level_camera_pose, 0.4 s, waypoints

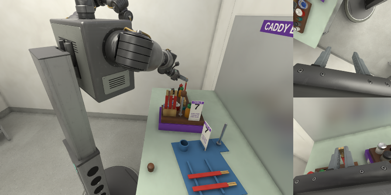R 308 437 1004, 90 42 -8, -9 0 -100, 12. L -134 223 1042, 0 100 0, -97 0 -22, 60. Base. Camera 1507, 0 51 86, 100 0 0
R577609501590542492491500400012 L466556511500600500403500478060 B500500500

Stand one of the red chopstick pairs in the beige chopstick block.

R577612501590542492491500400000
